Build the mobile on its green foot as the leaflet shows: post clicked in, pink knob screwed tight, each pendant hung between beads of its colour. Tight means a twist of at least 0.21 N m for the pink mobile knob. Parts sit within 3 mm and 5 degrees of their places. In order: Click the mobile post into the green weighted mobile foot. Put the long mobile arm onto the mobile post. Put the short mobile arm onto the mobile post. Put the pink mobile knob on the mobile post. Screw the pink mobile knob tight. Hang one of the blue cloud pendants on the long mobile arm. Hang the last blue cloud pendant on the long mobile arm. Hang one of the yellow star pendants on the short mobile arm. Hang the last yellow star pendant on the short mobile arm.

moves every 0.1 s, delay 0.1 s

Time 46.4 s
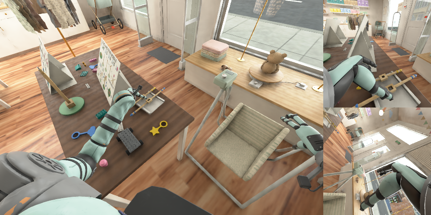C550 R601602303528577557481446582080t513490603i518589604m503590605e607604190 L463631386550572548570499429046t513501605i512422605m505463562e426618285 E526543

L521524520493495507500t500489500i500507500
L514520513496497505500t500494500i500505500
L505513505499498503500t500495500i500504500
L500505500t500497500
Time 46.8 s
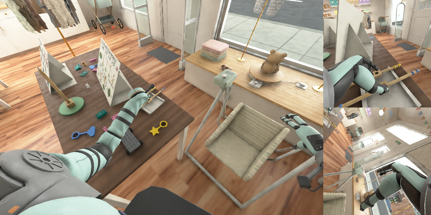C550 R601603302527577557481446582080t513490603i518589604m503590605e606603189 L469641393540580545574500433029t513490605i513432605m505463562e435616291 E526543

L499500499500500500500t500499500i500503500
Lt501489498i501512498m500500498
Lt500498500i500503500m499500500
Lt500501500i500497500m500500501
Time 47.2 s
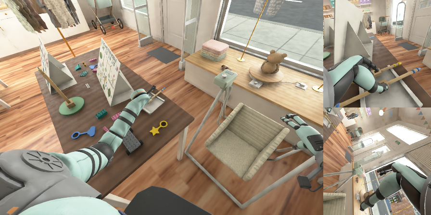C550 R601603302527577557481446582080t513490603i518589604m503590605e606603190 L469642394540580545575500433018t513483604i513441604m505463561e436616292 E526543

Lm500500501
hold
hold
L499499499
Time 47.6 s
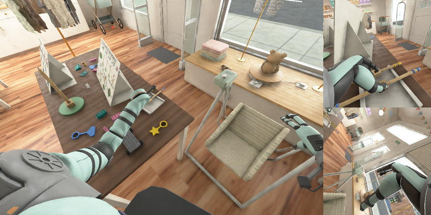C550 R601603302527577557481446582080t513490603i518589604m503590605e606603190 L469642393540580545575500433025t513486604i513435605m505463562e436616292 E526543

hold
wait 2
L500504499
L501510499e499499501
L501515498e499499501
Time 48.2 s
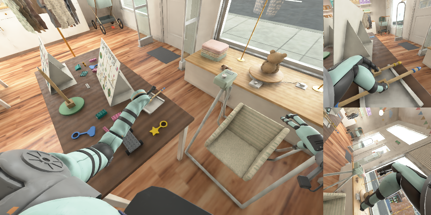C550 R601603302527577557481446582080t513490603i518589604m503590605e606603190 L470645393540580545575500433025t513486604i513435605m505463562e435616291 E526543

L501517498e501500500
L500515498
L500511499
L500507499
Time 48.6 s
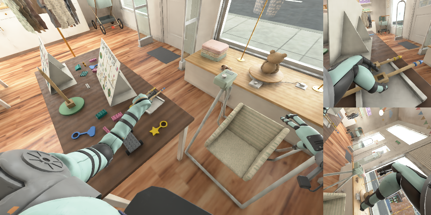C550 R601603302527577557481446582080t513490603i518589604m503590605e606603190 L470652393540580545575500433025t513486604i513435605m505463562e436617291 E526543

L500504499
hold
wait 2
L499499500t500494500i500504500
hold
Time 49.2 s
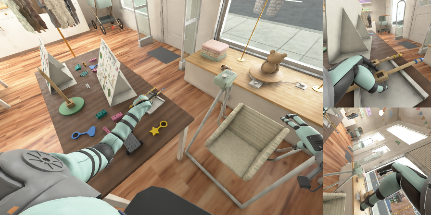C550 R601603302527577557481446582080t513490603i518589604m503590605e606604190 L470654393540580545575500433025t513486604i513435605m505463562e436617291 E526543

L498498500i500504500
L498498500t500496500i500504500
Lt500496500
L499498500i500504500
